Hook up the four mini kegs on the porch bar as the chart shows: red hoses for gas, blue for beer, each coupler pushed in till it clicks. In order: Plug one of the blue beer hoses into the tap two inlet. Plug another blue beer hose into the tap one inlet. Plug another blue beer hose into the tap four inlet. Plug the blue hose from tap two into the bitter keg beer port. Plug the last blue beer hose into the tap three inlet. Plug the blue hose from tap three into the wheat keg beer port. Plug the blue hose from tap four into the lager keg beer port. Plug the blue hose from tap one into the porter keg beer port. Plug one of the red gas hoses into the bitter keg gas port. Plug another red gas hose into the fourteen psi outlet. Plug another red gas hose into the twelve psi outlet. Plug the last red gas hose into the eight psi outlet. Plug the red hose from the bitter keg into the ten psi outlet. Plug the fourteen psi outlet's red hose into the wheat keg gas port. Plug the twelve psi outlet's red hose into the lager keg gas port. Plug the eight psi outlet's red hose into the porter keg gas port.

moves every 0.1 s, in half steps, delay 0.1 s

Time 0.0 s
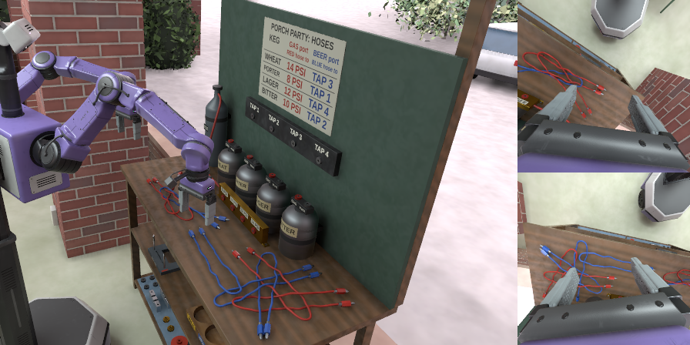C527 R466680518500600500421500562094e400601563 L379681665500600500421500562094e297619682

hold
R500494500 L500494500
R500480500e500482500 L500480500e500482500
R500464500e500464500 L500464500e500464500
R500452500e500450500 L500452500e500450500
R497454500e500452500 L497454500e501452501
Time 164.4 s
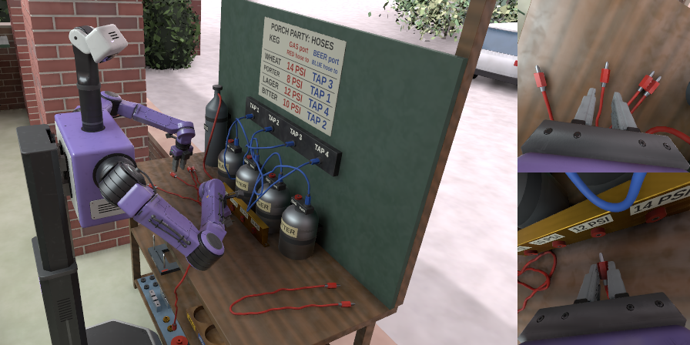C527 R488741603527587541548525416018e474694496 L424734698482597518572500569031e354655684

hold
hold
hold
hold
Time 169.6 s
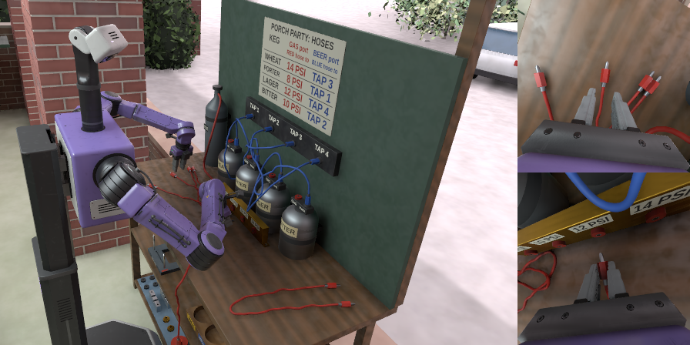C527 R488741603527587541548525416018e474694496 L424734698482597518572500569031e354655684

hold
hold
hold
hold
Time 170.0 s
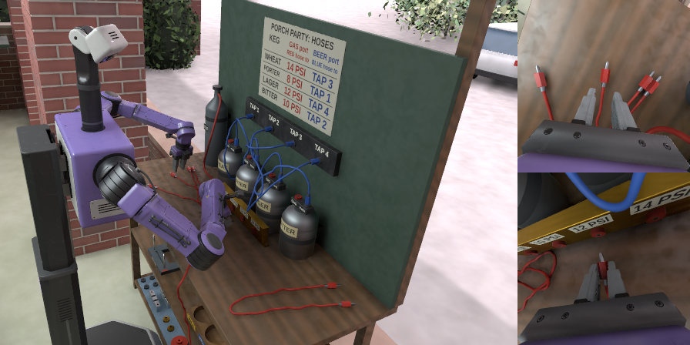C527 R488741603527587541548525416018e474694496 L424734698482597518572500569031e354655684

hold
hold
hold
hold
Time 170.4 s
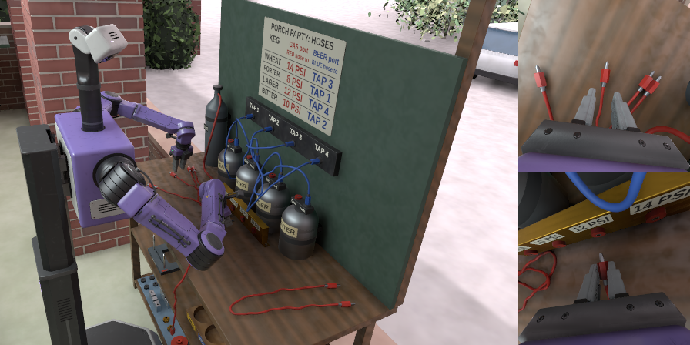C527 R488741603527587541548525416018e474694496 L424734698482597518572500569031e354655684

hold
hold
hold
hold
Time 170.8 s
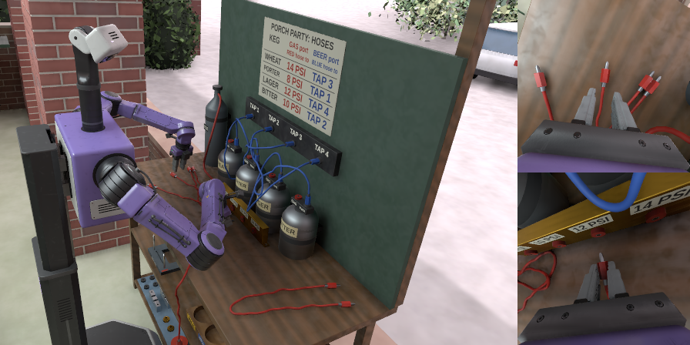C527 R488741603527587541548525416018e474694496 L424734698482597518572500569031e354655684

hold
hold
hold
hold
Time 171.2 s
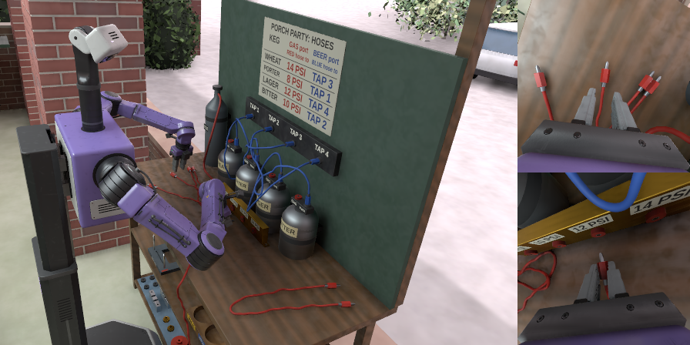C527 R488741603527587541548525416018e474694496 L424734698482597518572500569031e354655684

hold
hold
hold
hold
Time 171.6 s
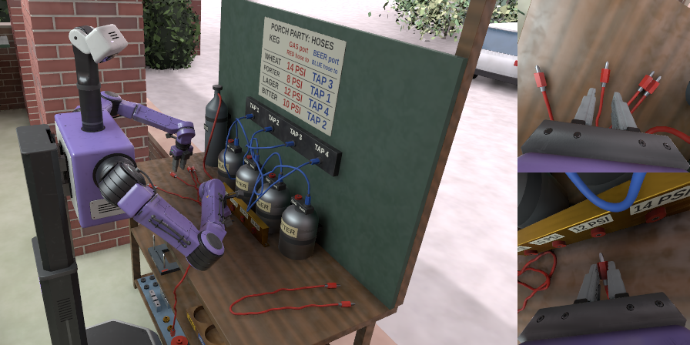C527 R488741603527587541548525416018e474694496 L424734698482597518572500569031e354655684

hold
hold
hold
hold
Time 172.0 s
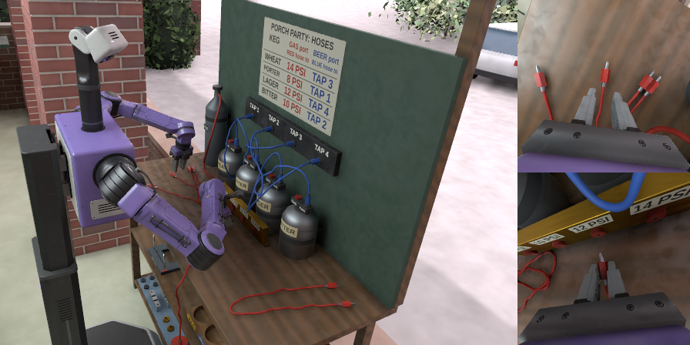C527 R488741603527587541548525416018e474694496 L424734698482597518572500569031e354655684

hold
hold
hold
hold
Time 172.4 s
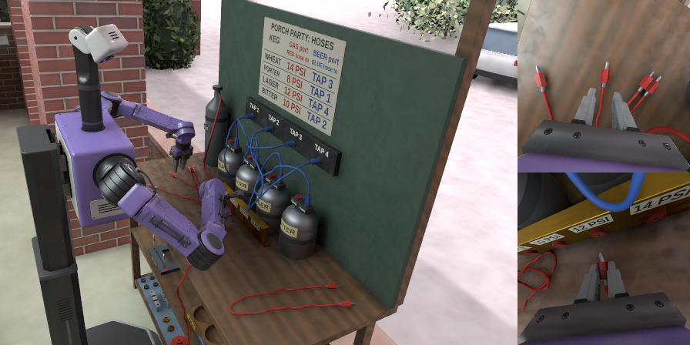C527 R488741603527587541548525416018e474694496 L424734698482597518572500569031e354655684

hold
hold
hold
hold
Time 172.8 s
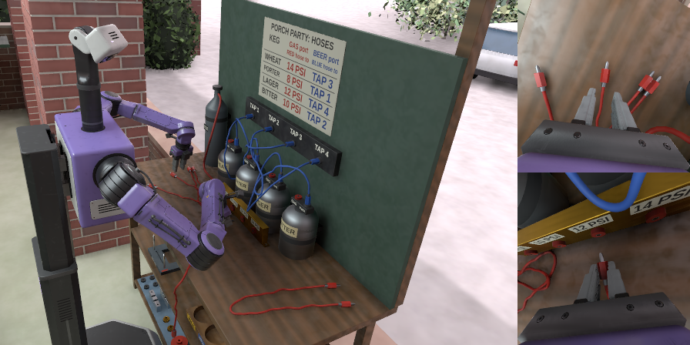C527 R488741603527587541548525416018e474694496 L424734698482597518572500569031e354655684

hold
hold
hold
hold
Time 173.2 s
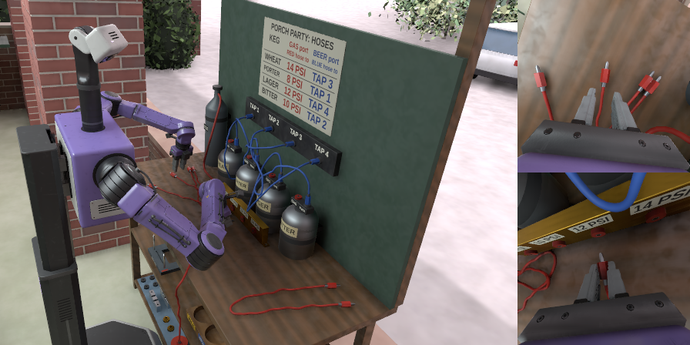C527 R488741603527587541548525416018e474694496 L424734698482597518572500569031e354655684

hold
hold
hold
hold
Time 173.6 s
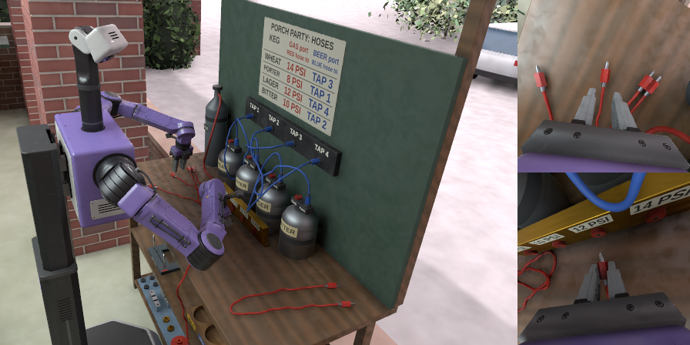C527 R488741603527587541548525416018e474694496 L424734698482597518572500569031e354655684

hold
hold
hold
hold
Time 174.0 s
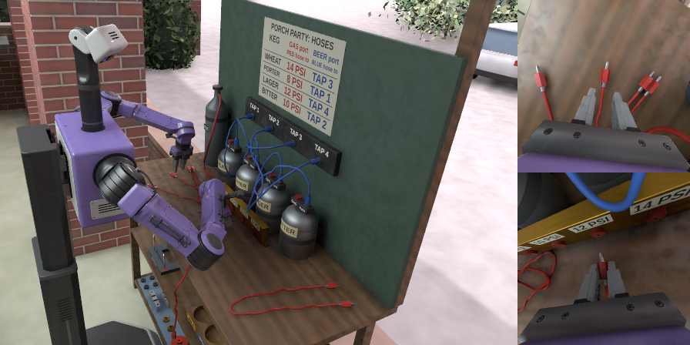C527 R488741603527587541548525416018e474694496 L424734698482597518572500569031e354655684

hold
hold
hold
hold
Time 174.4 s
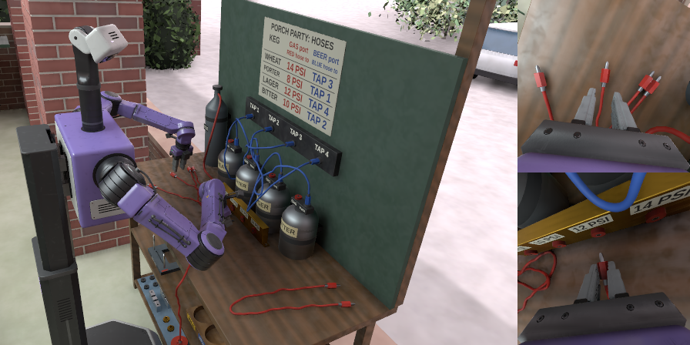C527 R488741603527587541548525416018e474694496 L424734698482597518572500569031e354655684

hold
hold
hold
hold
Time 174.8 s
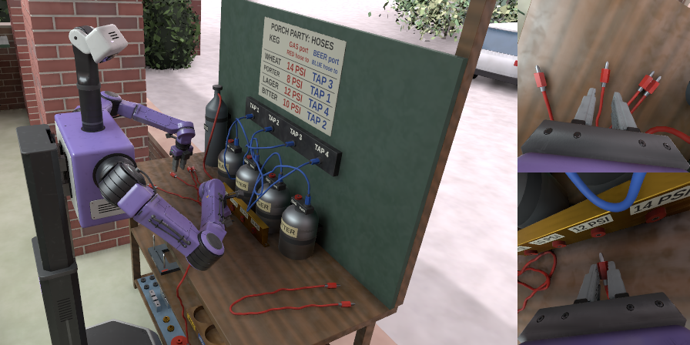C527 R488741603527587541548525416018e474694496 L424734698482597518572500569031e354655684

hold
hold
R500462500 L483518517500498500500
R502422496501500499500 L467534532500496500500
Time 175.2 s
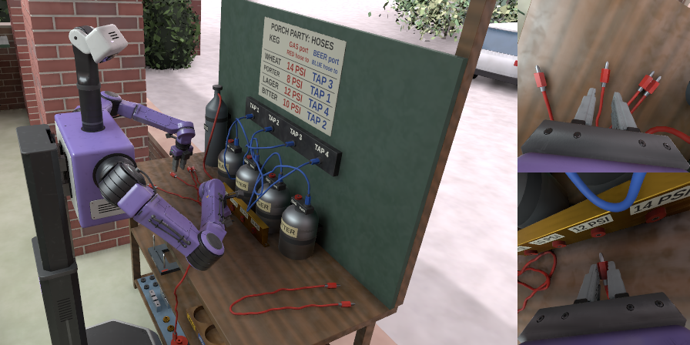C527 R488741603527587541548525416018e474694496 L424734698482597519572500569031e354655684

R502386482503498497500 L460548539500494500500
R504372462505496493500e526450460 L464552532
R506364438506492489500e519444435 L478552520
R512362417506490486500e512438411 L490548509e500522497
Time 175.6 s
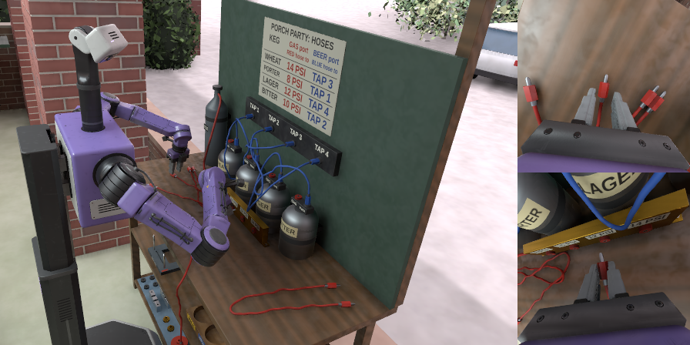C527 R488725600528586543549526417018e478689494 L419742704481597518570500571031e352656684

R515358406509488484500e504430400 L497534503
R517354405510486481500e496426394
R519348413510486481500e496406399
R523340423508484479500e494386406 L500500500501500499469
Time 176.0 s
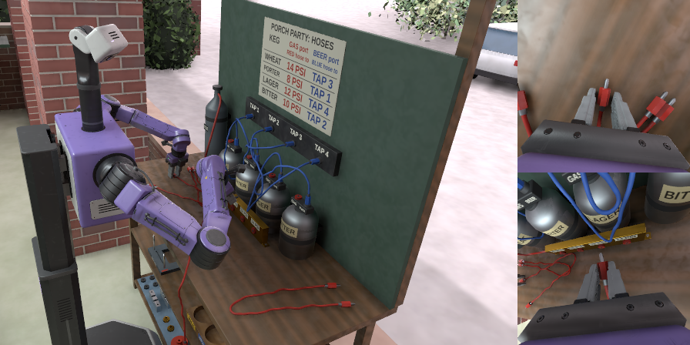C527 R490703586533580550557525422018e479679480 L418747704481597518570500571031e352659683

R526334433508484479500e489374416 L500500500
R530330441510486481500e479378419
R531328445510486481500e471392429
R533326447512486481500e465410440
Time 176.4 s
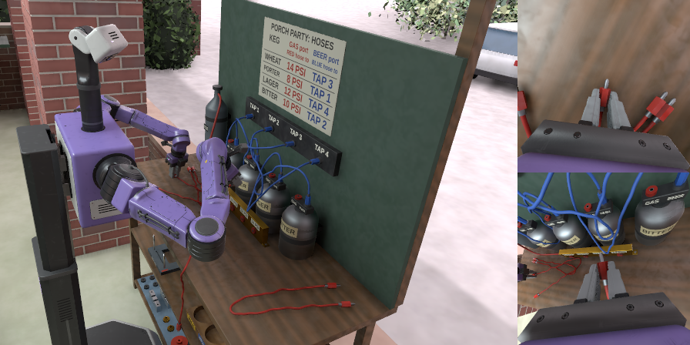C527 R494678576537574556565522427018e478661466 L418747704482597518570500571018e352660683

R534326448512486481500e462428448 Le500500500
R535324450512484481500e464438460
R539326454511484479500
R546328459511484479500
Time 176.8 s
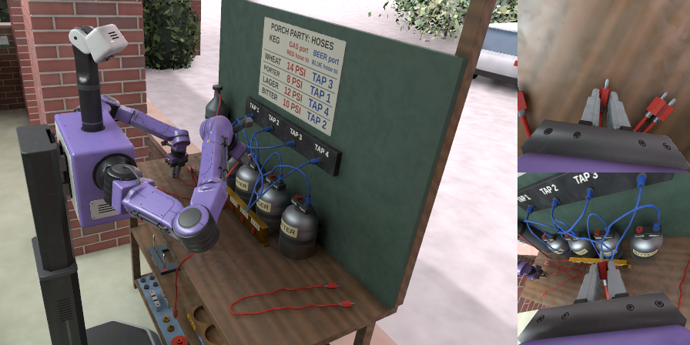C527 R500651568540567563573519434018e473648457 L418747704482597518570500571018e352660683

R554330468511486479500
R564332475511486479500
R571332480511486479500e524460535
R576334483511486479500e526452544
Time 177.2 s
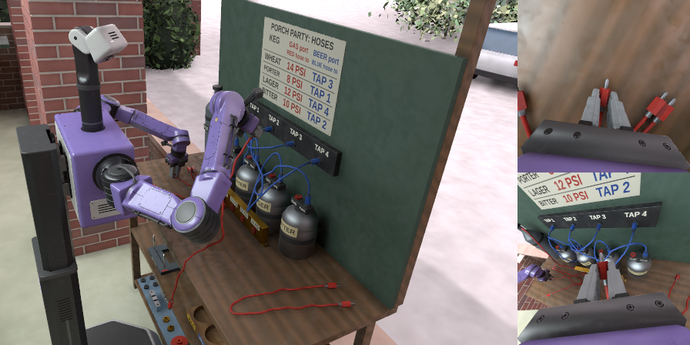C527 R508625563541559570580514441018e473643457 L418747704482597519570500571018e352660683

R577334485511486479500e527448551
R577336485511486479500e528444561
R576336486511486479500
R576336486511486479500
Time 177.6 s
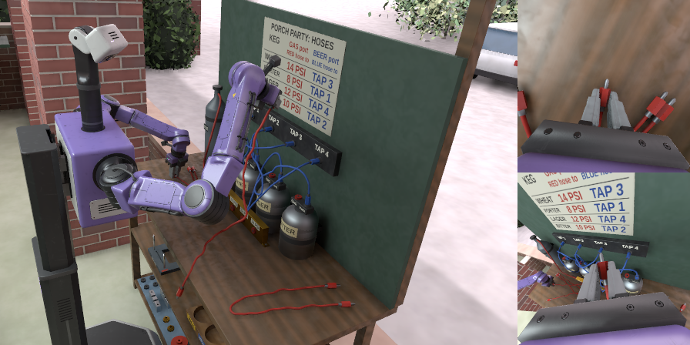C527 R520599561541550576585509449018e477635465 L418747704482597518570500571018e352660683

R576336486513486478500
R572350487510486478500
R554422497500486476500
R535508509486484469500
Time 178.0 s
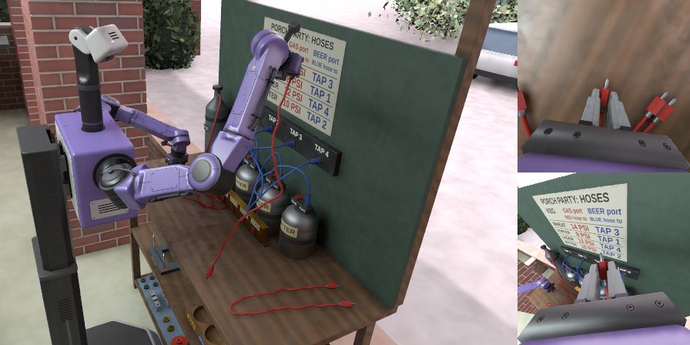C527 R532574558539542582590502457018e479623477 L418747704482597518570500571018e352660683

R520582517470478460500
R514622519459472451500
R509634519449468446500
R505636517447466443500
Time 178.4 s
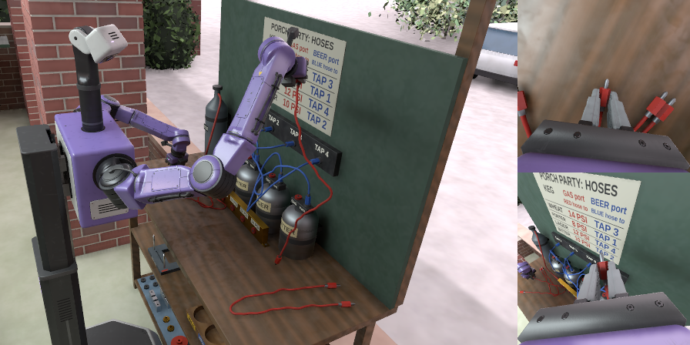C527 R536585561539546580592476469018e480624478 L418747704482597518570500571018e352660683

R501632516444464443500
R501630516442462442500e499542472
R502626514441462440500
R504622513443462439500
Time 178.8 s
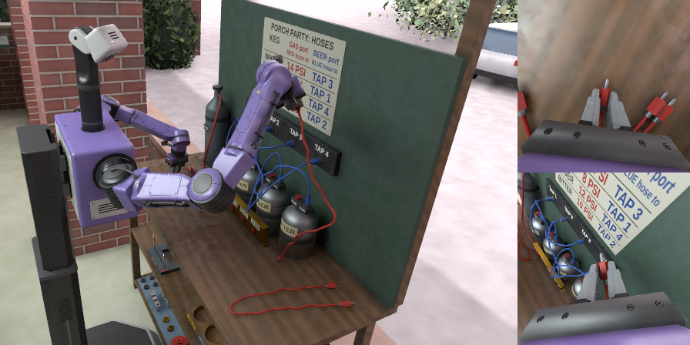C527 R536606563541556572582443498018e480631472 L418747704482597518570500571018e352660683

R505620512443464439500
R502618511443464439500
R502616511443464439500
R504614513442464442500
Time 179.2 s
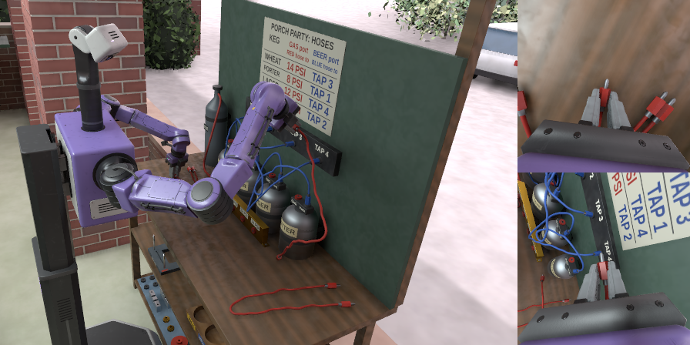C527 R537622565547561564560425529018e479636469 L418747704482597518570500571018e352659683

R505616512442464442500
R505616512443464439500
R507616510443464439500
R506616513443462439500e499530493
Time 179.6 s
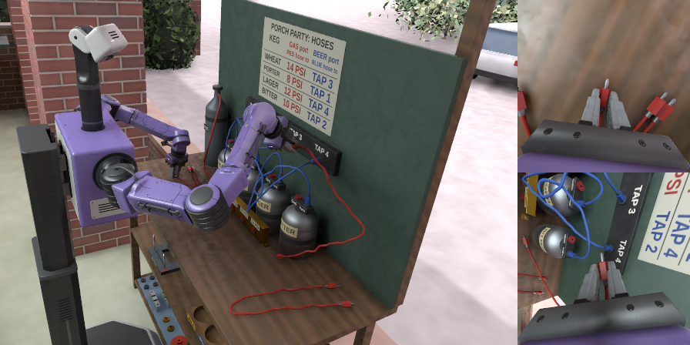C527 R538640567556563554526425561018e478639466 L418747704482597518570500571018e352659683

R508616515443462439500
R508620515444464440500
R512622516444464440500
R516618521445464442500
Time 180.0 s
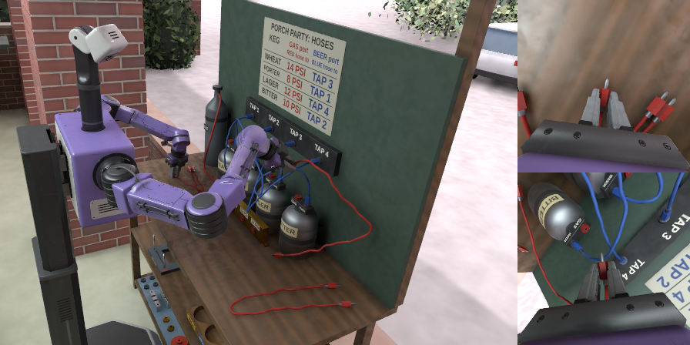C527 R540661569567558547485449585018e478644465 L418747704482597518570500571018e352660683

R519592534445464442500
R524560548447468443500
R543538561455474452500e535512563
R559528563467482463500e534508569
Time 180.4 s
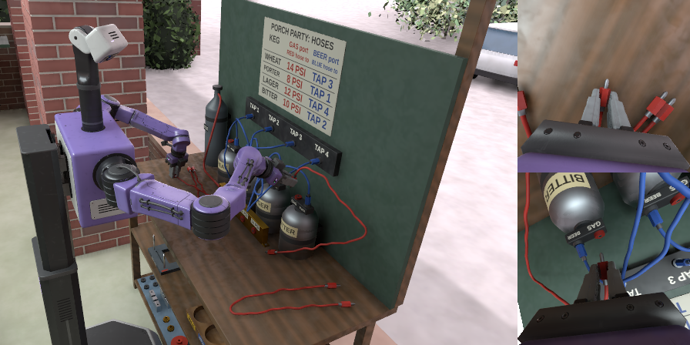C527 R543675575575549544458484589018e480647468 L418747704482597519570500571018e352660683

R553520547480490478500e525510552
hold
hold
hold
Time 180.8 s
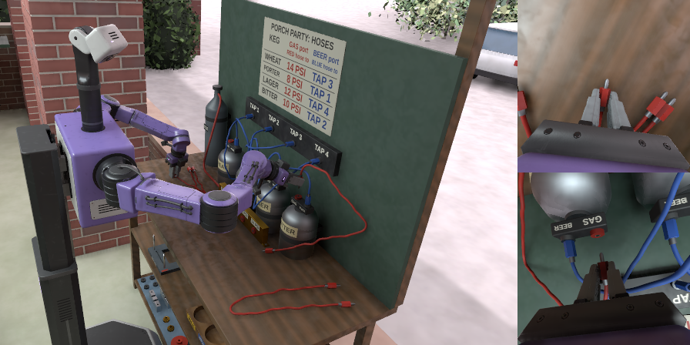C527 R550678581578544544452499588018e485648476 L418747704482597518570500571018e352660683

R503500503
hold
hold
hold
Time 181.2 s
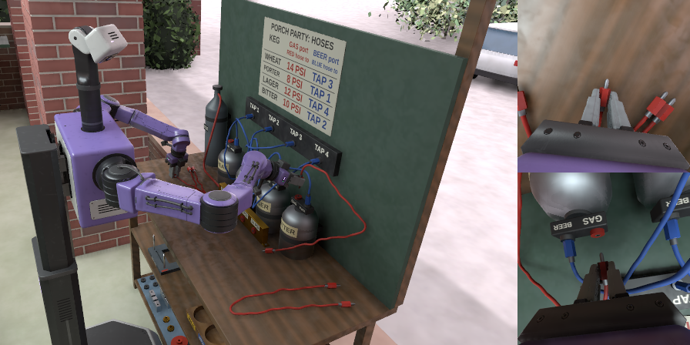C527 R550678582579544544451500587018e485648477 L418747704482597518570500571018e352660683

hold
hold
hold
hold
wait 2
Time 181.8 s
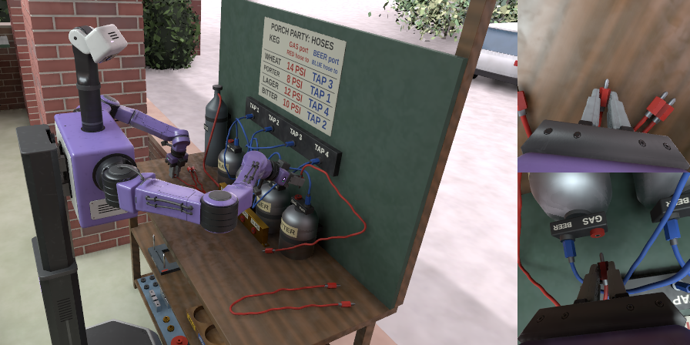C527 R550678582579544544451500587018e485648477 L418747704482597518570500571018e352660683

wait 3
L509464492499506499500
L520430480500512497500
L542406454502524493500
L562404428503534489500
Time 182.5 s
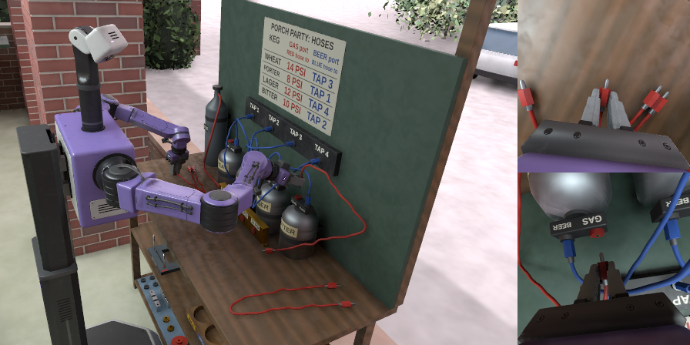C527 R550678582579544544451500587018e485648477 L419743703483597519572499570018e351658683

L585416403505544485500
L597432386507550483500
L605450377508554482500
L608464372508554482500
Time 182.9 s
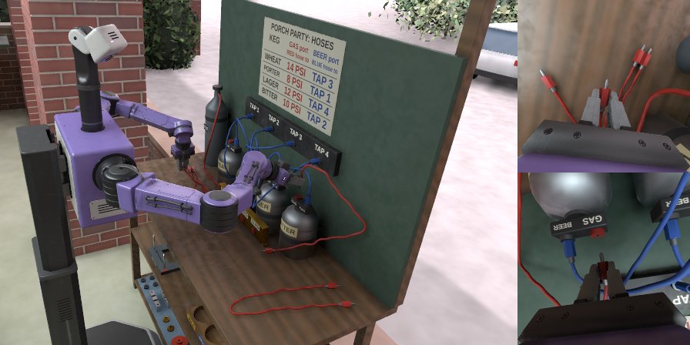C527 R550678582579544544451500587018e485648477 L432728688496597525586491550018e352655684

L609472370508554482500
R501502501 L609478367507554483500
R503516500500498503500 L608484366506556486500
R504534502501498504500 L605488363505558490500e606508478
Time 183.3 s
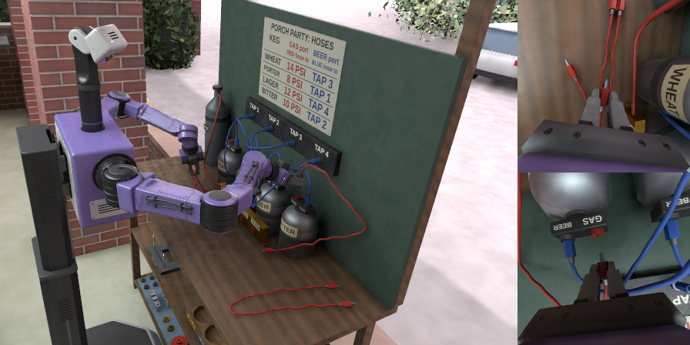C527 R550678582579544544452500587018e485648477 L447724671510595528595482527018e364654684

R504544502 L603492360505560493500e608512471
R503544500 L600498357502560496500
R501542501 L595504354499562499500
R500538500 L590510352497562503500
